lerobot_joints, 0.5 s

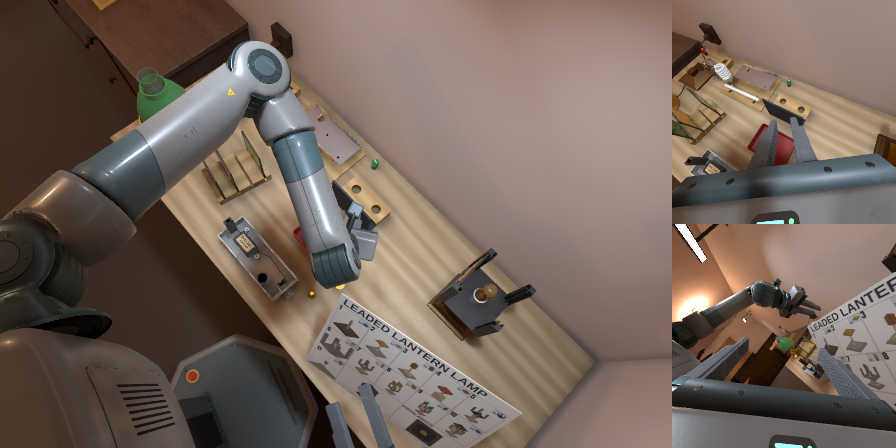R joints -15 17 3 121 -74 76 -15, 366 -84 1093, 13 99 4, 51 -3 -86, 128. L joints 80 32 -113 123 -136 105 148, 546 253 1029, 41 49 -77, 77 -64 1, 24. Torso joints 912. Base. Camera 334 -28 1927, 19 29 -94, 89 -46 3
{"right_j1.pos": -14.8, "right_j2.pos": 16.6, "right_j3.pos": 3.3, "right_j4.pos": 120.8, "right_j5.pos": -73.6, "right_j6.pos": 76.3, "right_j7.pos": -15.3, "right_grip.pos": 100, "left_j1.pos": 80.0, "left_j2.pos": 32.2, "left_j3.pos": -113.3, "left_j4.pos": 122.8, "left_j5.pos": -135.6, "left_j6.pos": 105.1, "left_j7.pos": 147.6, "left_grip.pos": 19, "t1.pos": 912.2, "forward.pos": 0.0, "left.pos": 0.0, "turn_left.pos": 0.0}

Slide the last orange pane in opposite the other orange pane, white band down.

{"right_j1.pos": -14.8, "right_j2.pos": 16.6, "right_j3.pos": 3.3, "right_j4.pos": 120.8, "right_j5.pos": -73.6, "right_j6.pos": 76.3, "right_j7.pos": -15.3, "right_grip.pos": 100, "left_j1.pos": 76.0, "left_j2.pos": 46.4, "left_j3.pos": -115.8, "left_j4.pos": 127.8, "left_j5.pos": -137.5, "left_j6.pos": 105.9, "left_j7.pos": 156.8, "left_grip.pos": 19, "t1.pos": 912.4, "forward.pos": -0.1, "left.pos": 0.1, "turn_left.pos": 0.0}
